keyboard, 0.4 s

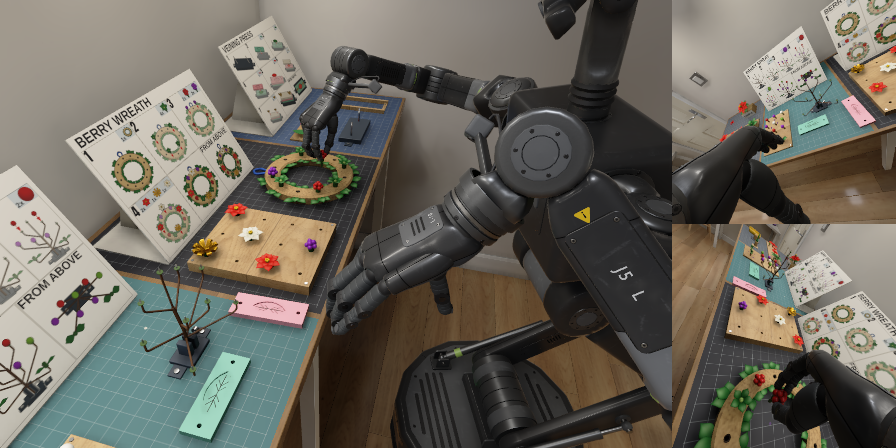R -27 520 978, 0 100 0, -71 0 -70, 16, tips 14 31 124, 24 61 125, 6 61 125, -10 42 56, -22 41 51. L 68 362 329, 0 100 0, 100 0 4, 96, tips 15 12 123, 21 -106 124, 4 -106 125, -13 -107 122, -28 -104 102. Base. Camera 633, 1 61 80, 100 -2 0

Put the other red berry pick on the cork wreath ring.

R> d29 f6 w89 e5 x15 L> d1 w1
